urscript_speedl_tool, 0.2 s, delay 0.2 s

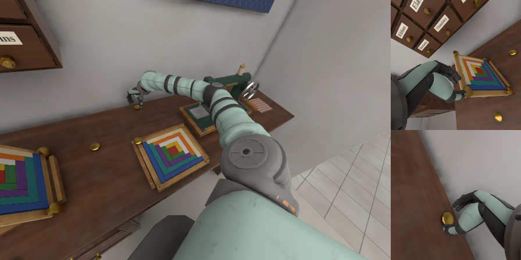R -230 486 554, -4 100 1, -90 -4 43, 46, tips 13 10 104, 20 69 106, 5 68 105. L -365 217 11, 0 100 0, 81 0 -59, 25, tips 12 -21 104, 20 -59 105, 5 -58 105. Base. Head -54 41. Camera 523, 14 75 65, 98 -18 0

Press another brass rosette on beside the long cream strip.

speedl(in_tool([-0.005, 0.002, 0.009, 0.00, 0.00, 0.00]), a=5) # right
rq_move(110) # right
set_thumb([0.000, 0.000, 0.000]) # right
set_index([0.000, 0.000, 0.000]) # right
set_middle([0.000, 0.000, 0.000]) # right
speedl(in_tool([0.000, 0.000, 0.000, 0.00, 0.00, 0.00]), a=5) # left
rq_move(176) # left
set_thumb([0.000, 0.000, 0.000]) # left
set_index([0.000, 0.000, 0.000]) # left
set_middle([0.000, 0.000, 0.000]) # left
set_base([0.000, 0.000, 0.00])
set_head([0.00, 0.00])
